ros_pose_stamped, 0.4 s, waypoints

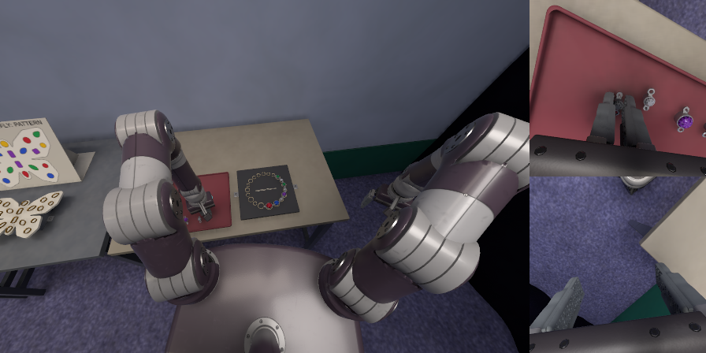R 326 -391 138, 0 0 -100, 43 91 0, 94. L 317 276 20, -1 0 -100, -46 89 0, 13. Base. Camera 12 5 791, 55 4 -83, 7 -100 0
right_pose: {position: {x: 0.3264, y: -0.3906, z: 0.1376}, orientation: {x: -0.218, y: -0.976, z: -0.002, w: 0.002}}
right_gripper: {position: 0.0940}
left_pose: {position: {x: 0.3174, y: 0.2765, z: 0.0204}, orientation: {x: 0.237, y: -0.972, z: 0.000, w: 0.004}}
left_gripper: {position: 0.0132}
base: {forward: 0.0000, left: 0.0000, turn_left: 0.000}

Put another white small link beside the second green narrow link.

right_pose: {position: {x: 0.3268, y: -0.3908, z: 0.1370}, orientation: {x: -0.215, y: -0.977, z: -0.003, w: 0.002}}
left_pose: {position: {x: 0.3231, y: 0.2669, z: 0.0454}, orientation: {x: 0.197, y: -0.980, z: 0.000, w: 0.004}}
left_gripper: {position: 0.0107}
base: {forward: 0.0003, left: -0.0003, turn_left: 0.000}
